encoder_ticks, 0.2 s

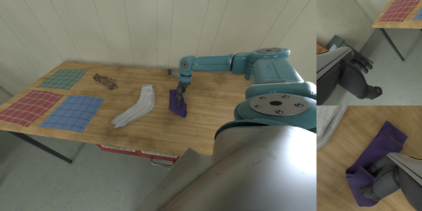R joints 69 82 -78 90 -82 79 -120, 371 -448 839, -44 64 -63, 36 -52 -77, 23, tips 15 28 124, 21 66 125, 4 66 125. L joints 96 75 -89 116 56 -70 65, 515 380 952, 0 0 -100, -95 -30 1, 50, tips 15 -14 124, 21 -79 125, 4 -79 125. Torso joints 264. Base. Head -45 48. Camera 141 -56 1316, 47 -47 -74, -71 -71 0
2835,2982,1159,3072,1119,2942,685,23,15,28,124,21,66,125,4,66,125,3145,2903,1032,3370,2682,1247,2785,50,15,-14,124,21,-79,125,4,-79,125,264,0,0,2048,1537,2595

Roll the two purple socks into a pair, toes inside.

2836,3007,1161,3134,1053,2907,738,27,15,26,124,21,67,125,4,67,125,3145,2903,1032,3370,2681,1247,2785,50,15,-14,124,21,-79,125,4,-79,125,264,0,0,2048,1537,2595
